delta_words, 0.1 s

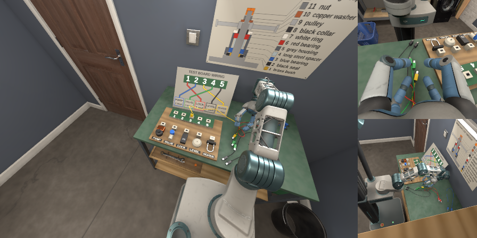R 378 592 407, -47 62 -63, -37 51 78, 50, tips 0 -34 157, 35 0 157, 0 35 158, -35 0 157. Base. Head 20 52. Camera 706, 0 79 61, 100 0 0

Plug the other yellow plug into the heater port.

R right 2 down 26 tipnear 4 cw 3 tipright 1 close 1t500501500m500500500r500500500 B500500500
